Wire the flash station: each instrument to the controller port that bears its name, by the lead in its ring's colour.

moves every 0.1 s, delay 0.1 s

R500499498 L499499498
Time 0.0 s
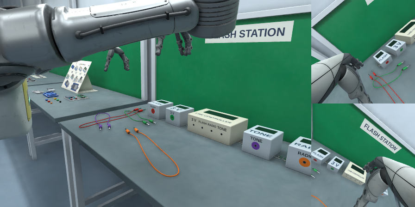C515 R514504450500600500584500555104t509490633i525612635m507613635r489613631e525481359 L448528541500600500416500445104t509510633i525388635m507387635r489387631e349520535

B503503506
B509509521
L500500501 B516516537
B519520545
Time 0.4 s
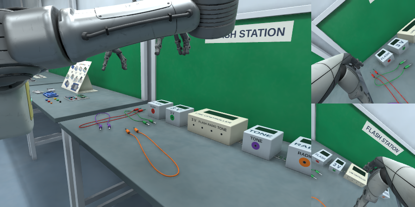C515 R512504456500600501581500558104t509490633i525612635m507613635r489613631e526481365 L443527545500600500419500442104t509510633i525388635m507387635r489387631e345520536

B517518539
B509510523
hold
hold
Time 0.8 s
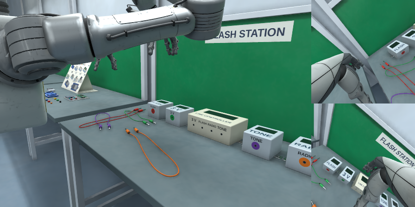C515 R505505480500600499576501566104t509490633i525612635m507613635r489613631e528481390 L428529562500600499425499434104t509510633i525388635m506387635r489387631e331520540

hold
hold
hold
hold
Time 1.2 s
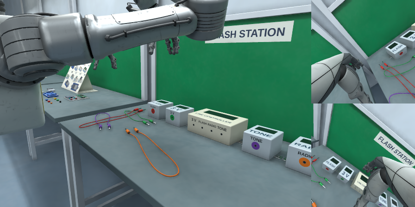C515 R506504477500600500576500565104t509490633i525612635m507613635r489613631e528481389 L429528559500600500424500435104t509510633i525388635m507387635r489387631e331520540

hold
hold
R500499497
hold
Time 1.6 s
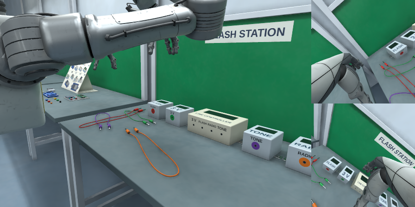C515 R506504477500600500576500565104t509490633i525612635m507613635r489613631e528481389 L428528559500600500424500435104t509510633i525388635m507387635r489387631e331520540

hold
Ri498500500m499490500r500496501
R500499497i495500500m498463491r499475498
Ri493500500m499441467r499439478
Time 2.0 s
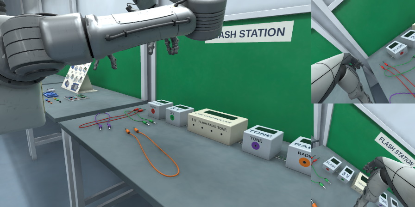C515 R505504478500600500576500565103t509490633i524612635m506606635r489610632e528481389 L428528559500600500424500435104t509510633i525388635m507387635r489387631e331520540

Ri494500499m501449450r500437450
Rr502461445
Rm501493481r502490463
Rm501498493r501499489
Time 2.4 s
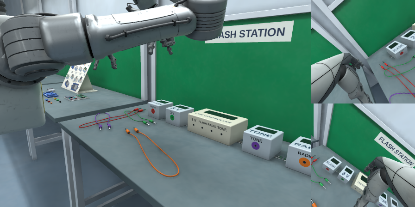C515 R506504477500600500576500565072t509490633i517608636m506548586r489543579e528481389 L428528559500600500424500435104t509510633i525388635m507387635r489387631e331520540

Rm500500495r500500496
Rt501504501i500501500m500500496
R500497498t501508501i499497500e499496500
R500496498t502510501i500494500e499493498
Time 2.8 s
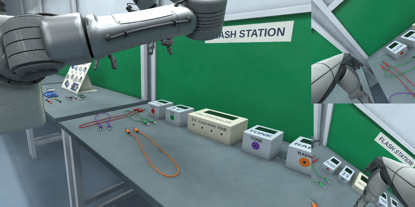C515 R506504477500600500576500565069t509492634i517608636m506547581r489543572e528481389 L428528559500600500424500435104t509510633i525388635m507387635r489387631e331520540

Rt502510500i500491500
Rt502509500i500490499
Rt502509497i500490496
Rt502510494i499490493
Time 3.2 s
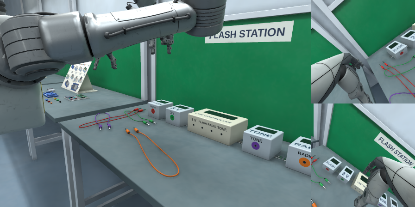C515 R506504477500600500576500565050t511505634i517595635m506547581r489543572e528479388 L428528559500600500424500435104t509510633i525388635m507387635r489387631e331520540

R499499499t503510490i500491490
Rt502510491i500491492
R499500499t502510494i501491495
R496506501500501500500t502509497i501490498
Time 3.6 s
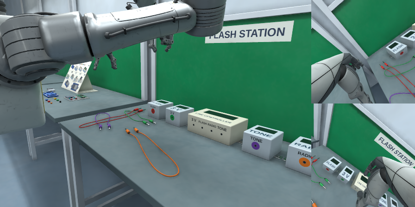C515 R505503477500600500576500565030t514518624i516582625m506547581r489543572e528478388 L428528559500600500424500435104t509510633i525388635m507387635r489387631e331520540

R489521507500503500500t501506499i501491499e497502511
R479539514501506501500e494503520
R469557518501508501500t500503500i500495500e491504528
R461572515501509501500t501504500i501496500e489507533
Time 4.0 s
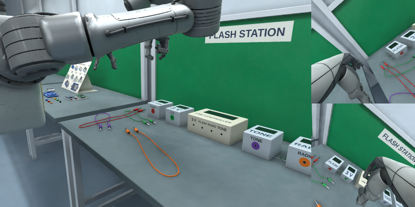C515 R499515482499600500580501561018t516525622i518573623m506547580r489543572e527479393 L428528559500600500424500435104t509510633i525388635m507387635r489387631e331520540

R457582508501509500500i500497500e485510539
R457586498502509500500t501504500i500498500e483510539
R461585488503509501500t500501500i500498500e481508537
R467579479503509501500t500508498i501491497m500500498r500501498e482508533
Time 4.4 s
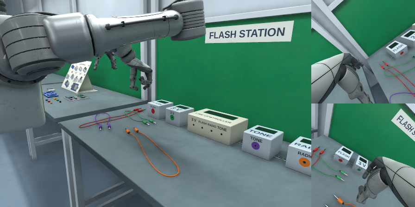C515 R482550485499600502587500550012t516530622i518570624m507547580r489543572e521482408 L428528559500600500424500435104t509510633i525388635m507387635r489387631e331519540

R475566474502507501500t500502500i500499500m500501500r500501500e483507528
R482552474501506501500i500502500m500500501e486505522
R489536479500505501500r500500501e489503516
R495519487i500501500e492502510
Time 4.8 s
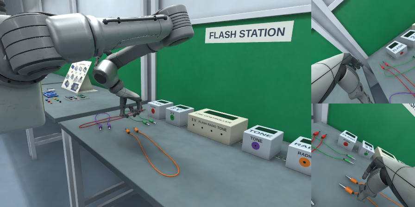C515 R472577475498600505591500541009t517533622i518568623m507547580r489544571e513485420 L428528559500600500424500435104t509510633i525388635m507387635r489387631e331520540

R498506494
R500500497500500500500
hold
hold
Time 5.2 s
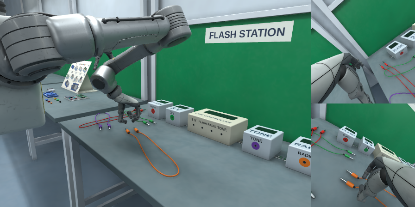C515 R471580473498600505592500540009t517532622i518569623m507547581r489544572e511485423 L428528559500600500424500435104t509510633i525388635m507387635r489387631e331520540

hold
hold
R500498499
R500498498
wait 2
R499500499
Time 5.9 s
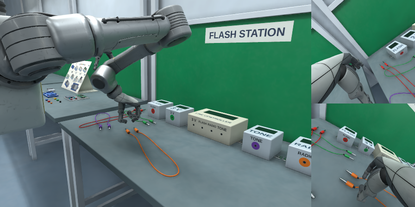C515 R471580473498600505592500540009t517532622i518569623m507547581r489544572e512485422 L428528559500600500424500435104t509510633i525388635m507387635r489387631e331520540

R498506502
R496514506
R495522507
R495525506501499500500
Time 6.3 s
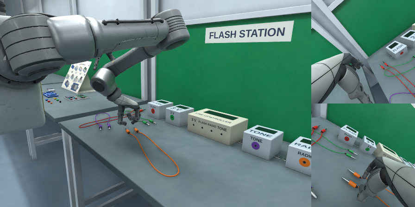C515 R470584474498600504592500540009t517532622i518569623m507547581r489544572e511488424 L428528559500600500424500435104t509510633i525388635m507387635r489387631e331520540

R497523503
R499518500
R500513499
R500507499
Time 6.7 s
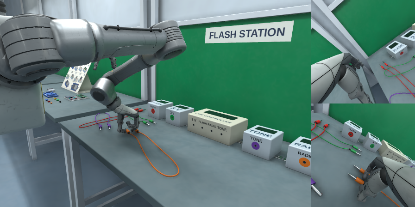C515 R469593476498600505591500540009t517532622i518569623m507547581r489544572e509495427 L428528559500600500424500435104t509510633i525388635m507387635r489387631e331520540

R500504499
Ri499501501
hold
hold
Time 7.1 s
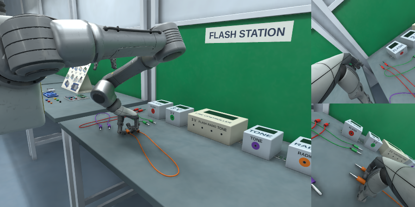C515 R469595476498600505591499540009t517532622i518568623m507547581r489544572e509497428 L428528559500600500424500435104t509510633i525388635m507387635r489387631e331520540

Rt500503500i500498501
Rt500504500i500496501
Rt501504500
Rt501504500i501496500
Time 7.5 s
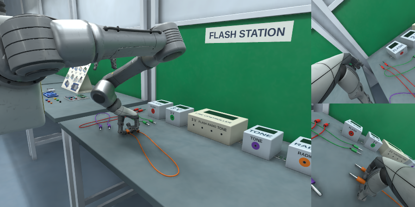C515 R470595476498600506591499540005t517535622i518566623m507547580r489544572e509497427 L428528559500600500424500435104t509510633i525388635m507387635r489387631e331520540

Rt501504500i501496500
Rt500499500i500499500
Rt501513495i502488494m500500498r500500498
Rt503527487i505475484m500500496r500500497
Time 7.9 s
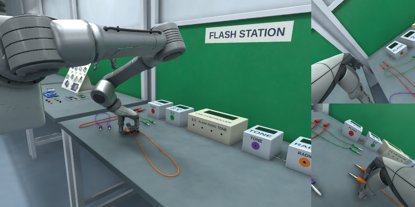C515 R470595476498600506591499540002t517537622i519564623m507547580r489544572e509497427 L428528559500600500424500435104t509510633i525388635m507387635r489387631e331520540

Rt505537478i508468475r500500497
Rt504535480i507469477m500500496r500500497
R500497499t504535480i507469476m500500497r500500497
R500491499t504534481m500500497r500500497
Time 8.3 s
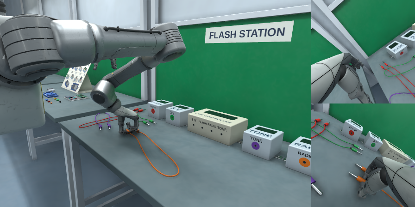C515 R469595476498600505591500540000t518540620i519563622m507547575r489544568e509497428 L428528559500600500424500435104t509510633i525388635m507387635r489387631e331520540

R501481498500501500500t504534481m500500497r500500497
R502471497500502501500t504534481i507468476m500500497r500501497
R510467490500504501500t504534481m500500497r500501497
R523470478499507501500t504534481m500500497r500501497
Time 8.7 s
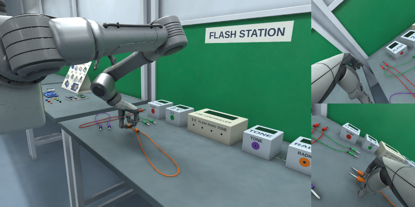C515 R470586476497600505592500539000t518540621i519563622m507547572r489545564e510492426 L428528559500600500424500435104t509510633i525388635m507387635r489387631e331520540

R536478467499509502500t504534481m500501497
R544489461499511502500t504534481r500501498
R548497457499513502500t504533481m500501499
R548500457499515502500t504533481m500501499r500501499
